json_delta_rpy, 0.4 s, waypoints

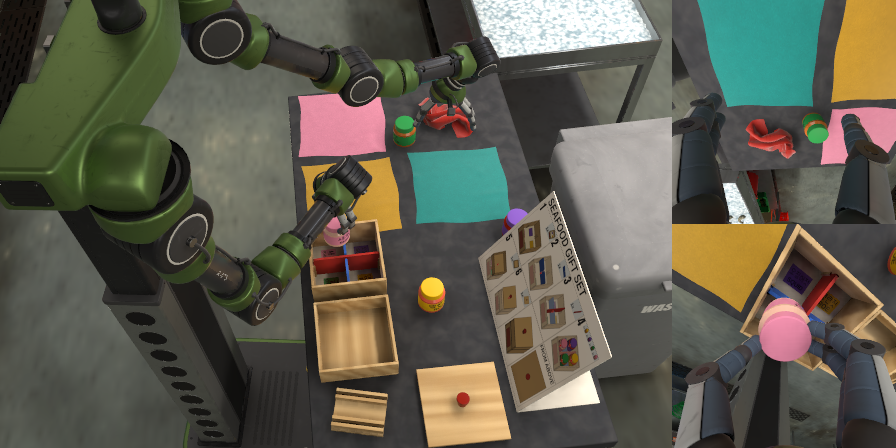R 265 215 188, 0 0 -100, 74 -67 0, 46, tips 0 -31 144, 12 32 146, -12 32 146. L 540 520 211, 0 0 -100, -100 0 0, 126, tips 0 75 145, 12 -74 147, -12 -74 147. Base. Camera 429 -766 1566, -9 57 -81, 100 7 -7

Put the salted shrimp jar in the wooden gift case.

{"right": {"position": {"x": -27.8, "y": 2.1, "z": -11.0}, "rotation": {"roll": -0.3, "pitch": 0.4, "yaw": 5.3}, "grip": 0.25, "thumb": {"thumb_x": 0.0, "thumb_y": 27.1, "thumb_z": -10.0}, "index": {"index_x": 0.0, "index_y": -24.1, "index_z": -7.0}, "middle": {"middle_x": 0.0, "middle_y": -24.0, "middle_z": -7.0}}, "left": {"position": {"x": 0.1, "y": -0.1, "z": 0.1}, "rotation": {"roll": 0.1, "pitch": 0.0, "yaw": 0.0}}, "base": {"forward": 0.0, "left": 0.3, "turn_left": 0.0}}
